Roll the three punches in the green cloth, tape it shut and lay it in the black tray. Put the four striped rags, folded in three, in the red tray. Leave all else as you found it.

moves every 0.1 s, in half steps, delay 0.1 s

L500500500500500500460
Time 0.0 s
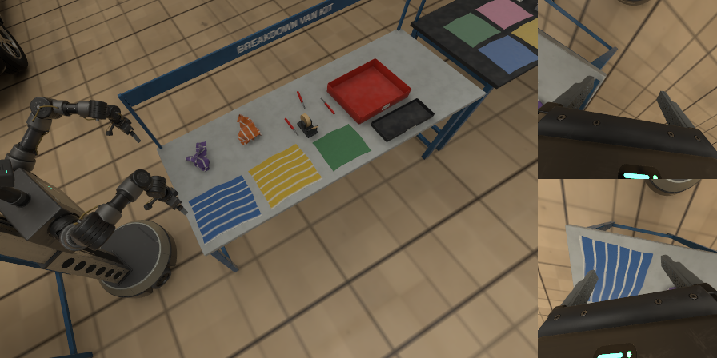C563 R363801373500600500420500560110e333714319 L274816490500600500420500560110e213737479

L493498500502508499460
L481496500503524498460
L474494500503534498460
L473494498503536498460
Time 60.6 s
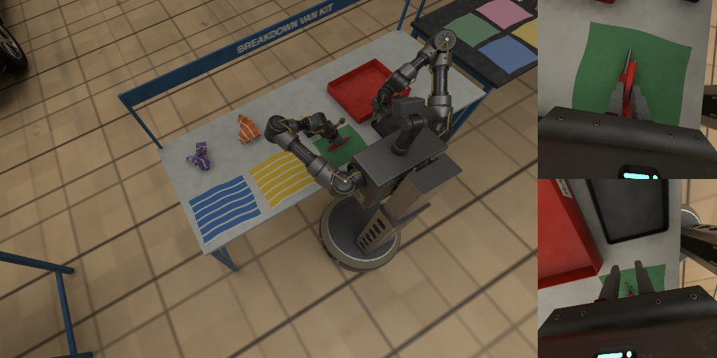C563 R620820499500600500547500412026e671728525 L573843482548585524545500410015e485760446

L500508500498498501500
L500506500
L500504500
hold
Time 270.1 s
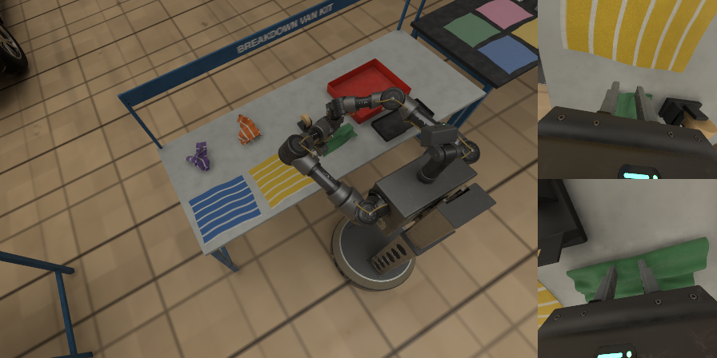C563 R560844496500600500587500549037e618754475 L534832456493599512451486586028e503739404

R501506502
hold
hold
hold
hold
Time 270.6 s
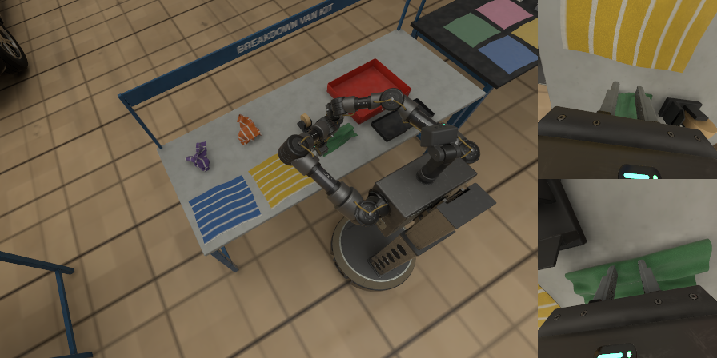C563 R560845497500600500587499549037e617756476 L534832456493599512451486586028e503739404

R500502500
R500504500
R500506500
R500506500
hold
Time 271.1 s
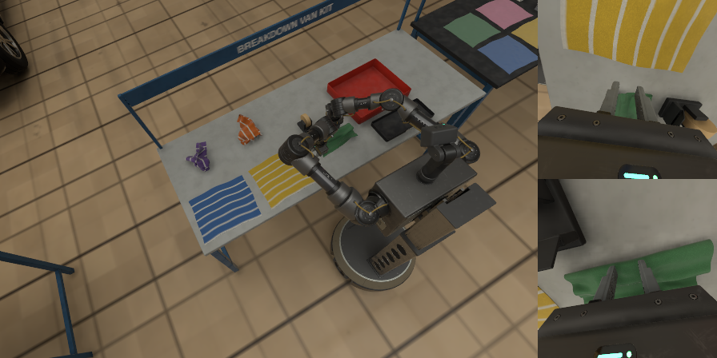C563 R560846497500600500587499549037e617757476 L534832456493599512451486586028e503739404

R500504500
R500504500
hold
R500506500
hold
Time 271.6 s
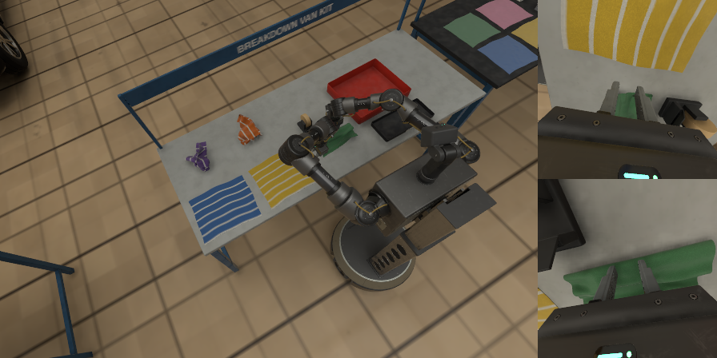C563 R560846497500600500587500549037e617757476 L534832456493599512451486586028e503739404

hold
R502504496
R506504491
R509504487
R511504484
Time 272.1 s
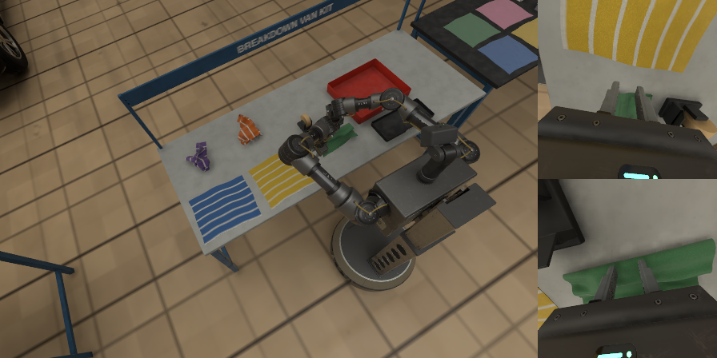C563 R561846496500600500587500549037e618757476 L534832456493599512451486586028e503740404

R510506482
R510504482
R510504482
R511506484
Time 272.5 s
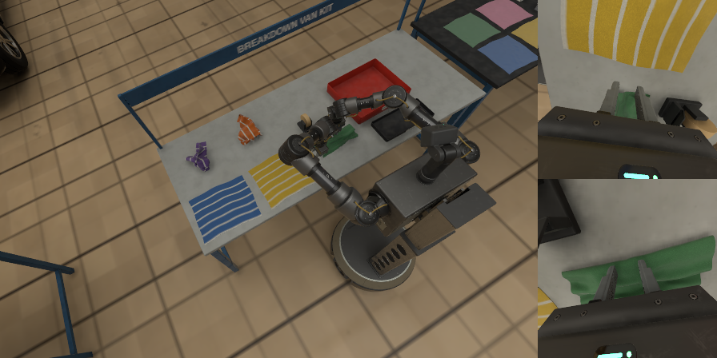C563 R563846493500600501587500549037e620755478 L534832456493599512451486586028e503740404

R510504482
R510504482
R511504484
R511506484
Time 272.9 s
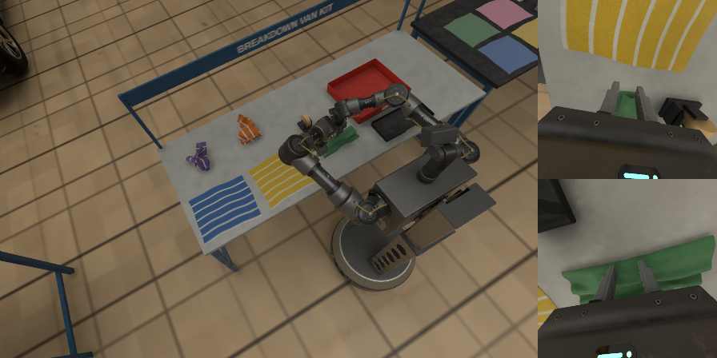C563 R564846490500600501587500549037e622754480 L534832456493599512451486586028e503740404

R510504482
R510504482
R509504485
R511504484
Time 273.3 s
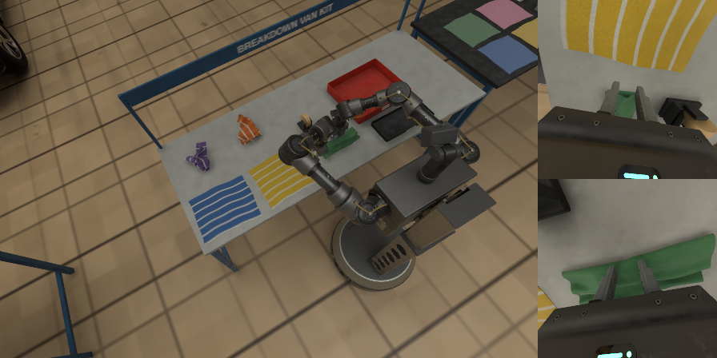C563 R566846487500600501587500549037e624753481 L534832456493599512451486586028e503740404

R509504485
hold
hold
hold
